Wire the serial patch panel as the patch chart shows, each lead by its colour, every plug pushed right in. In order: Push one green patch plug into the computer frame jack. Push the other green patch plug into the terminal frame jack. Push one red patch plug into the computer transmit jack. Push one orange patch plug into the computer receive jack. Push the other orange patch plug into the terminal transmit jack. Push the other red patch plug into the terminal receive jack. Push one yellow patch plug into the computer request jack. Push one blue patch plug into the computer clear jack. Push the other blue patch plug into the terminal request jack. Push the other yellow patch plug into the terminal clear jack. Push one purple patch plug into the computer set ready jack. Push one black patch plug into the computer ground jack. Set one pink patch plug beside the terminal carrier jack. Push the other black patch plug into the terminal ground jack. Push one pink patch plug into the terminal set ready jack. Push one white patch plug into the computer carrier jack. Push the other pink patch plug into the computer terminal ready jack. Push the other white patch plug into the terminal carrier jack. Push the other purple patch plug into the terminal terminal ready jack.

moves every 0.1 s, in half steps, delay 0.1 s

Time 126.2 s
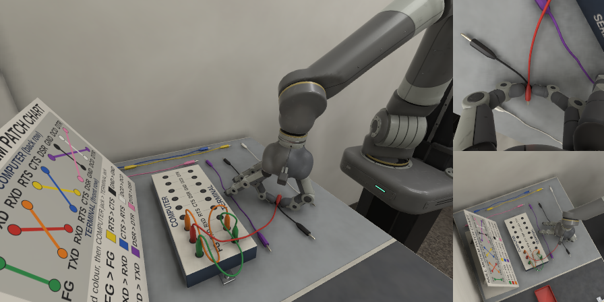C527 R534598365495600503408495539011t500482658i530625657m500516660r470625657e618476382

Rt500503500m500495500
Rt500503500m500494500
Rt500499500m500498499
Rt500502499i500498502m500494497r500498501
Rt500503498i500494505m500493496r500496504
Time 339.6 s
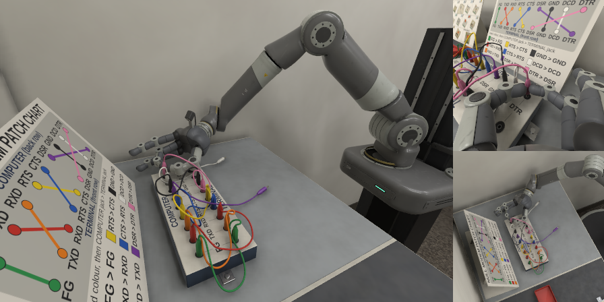C527 R459583382451522415413497549003t500484658i530594676m500511662r470594676e562500422

R499506502
hold
R499504502
hold
hold
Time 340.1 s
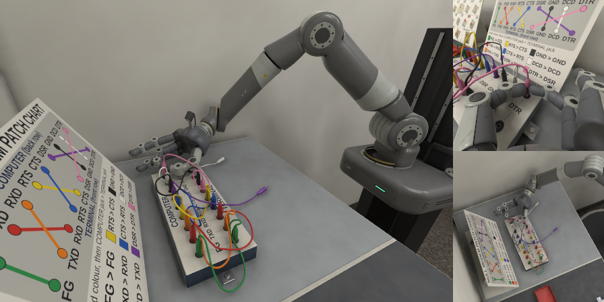C527 R459584383451522415413497549003t500484658i530594676m500511661r470594676e562501423

Rt500513491i500505498m500482489r500505498
Rt500520486i500506497m500472479r500506498
Rt500523483i500503498m500467474r500503499
R499504502t500524482i500499500m500466473r500499501
R499508502i500497501r500496502
R499510502i500497502m500465473
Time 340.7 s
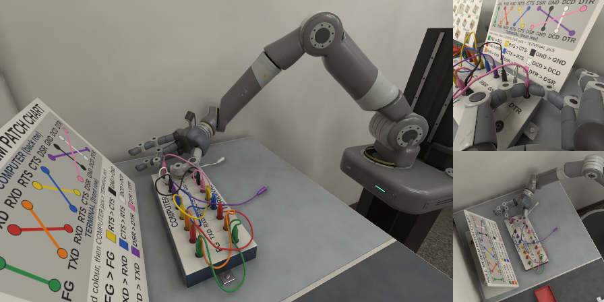C527 R459584383451522415413498549003t500484658i530598674m500510661r470599674e562501423

R499512502r500497501
R499510502
hold
hold
R500512503
